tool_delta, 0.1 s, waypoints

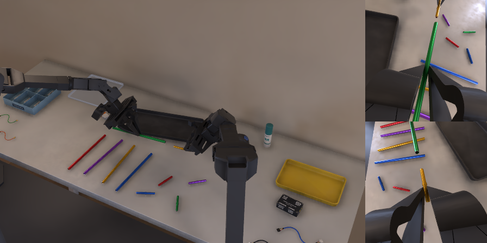R 8 1053 1109, -54 81 21, 38 1 92, 6. L -162 1046 1180, 54 81 -24, -39 -1 -92, 8. Camera 1144, 0 65 76, 100 1 0

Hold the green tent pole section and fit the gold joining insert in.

R510496502499501499495 L500500500500499501495
